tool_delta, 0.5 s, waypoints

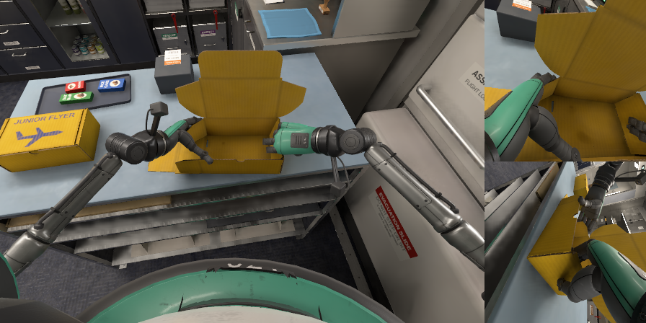R 99 514 375, -12 81 57, -99 -14 -2, 12, tips 14 36 123, 23 64 125, 5 62 125, -10 42 58, -22 41 52. L -90 501 383, 80 60 4, 21 -22 -95, 96, tips 15 33 109, 21 -126 111, 4 -127 111, -12 -127 108, -30 -123 86. Base. Head 4 56. Camera 557, 0 84 54, 100 0 0

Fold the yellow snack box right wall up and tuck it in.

R506497511513500491488t504515495i499487496m501487494r500501498l500501499 L497499501501499502499t494497502i501503501m500501500r499499500l501501500 B500500500 E501499
